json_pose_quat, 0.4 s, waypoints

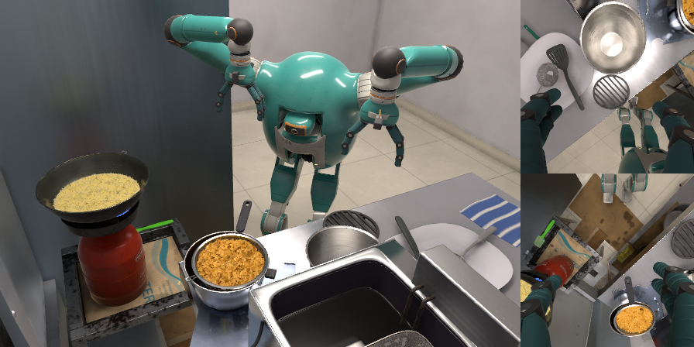R 424 -122 1117, 0 0 -100, -1 100 0, 116, tips 0 -67 146, 12 66 147, -12 66 147. L 538 283 1114, 2 0 -100, 0 -100 0, 117, tips 0 68 146, 12 -66 147, -12 -66 147. Camera 1491 311 1641, -79 -27 -54, -33 94 2
{"right": {"position": [0.424, -0.122, 1.117], "rotation": [0.002, -0.006, 1.000, -0.002], "gripper": 0.116, "thumb": [0.000, -0.067, 0.146], "index": [0.012, 0.066, 0.147], "middle": [-0.012, 0.066, 0.147]}, "left": {"position": [0.538, 0.283, 1.114], "rotation": [0.002, -1.000, 0.000, -0.008], "gripper": 0.117, "thumb": [0.000, 0.068, 0.146], "index": [0.012, -0.066, 0.147], "middle": [-0.012, -0.066, 0.147]}}

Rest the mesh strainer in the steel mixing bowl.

{"right": {"position": [0.440, -0.138, 1.111], "rotation": [0.030, -0.088, 0.995, -0.030], "gripper": 0.089, "thumb": [0.000, -0.056, 0.146], "index": [0.012, 0.049, 0.147], "middle": [-0.012, 0.049, 0.147]}, "left": {"position": [0.551, 0.237, 1.094], "rotation": [0.008, -0.996, -0.013, -0.088], "gripper": 0.090, "thumb": [0.000, 0.056, 0.146], "index": [0.012, -0.049, 0.147], "middle": [-0.012, -0.049, 0.147]}}
